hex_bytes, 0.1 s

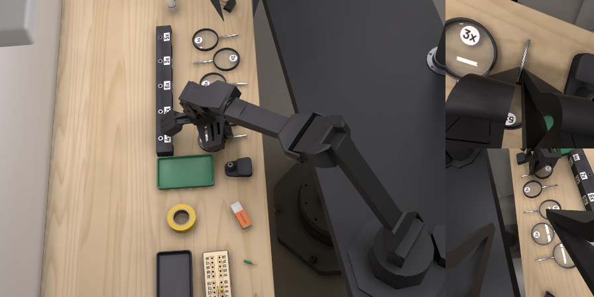R -62 1340 1063, 9 72 -69, -99 1 -11, 66. L -95 1497 835, 31 95 4, 9 1 -100, 4. Camera 2389, -6 88 47, 100 7 0

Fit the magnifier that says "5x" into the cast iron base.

80080080080080080000080C8137DB7EB79A7FDFFF
